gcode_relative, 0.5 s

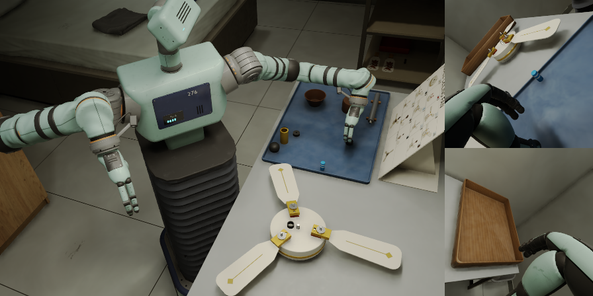R 470 -239 1232, 0 0 -100, 100 0 0, 81, tips 13 -10 103, 18 89 104, 3 90 105. L 214 562 886, -1 0 -100, -73 69 0, 42, tips 13 -12 105, 17 -67 106, 3 -67 105. Base. Camera 1167 -215 1938, -71 21 -67, 37 92 -10

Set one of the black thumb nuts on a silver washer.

T2 G91 G1 X-21.5 Y27.3 Z-27.2 A-0.2 B-0.4 C6.4 S42.5
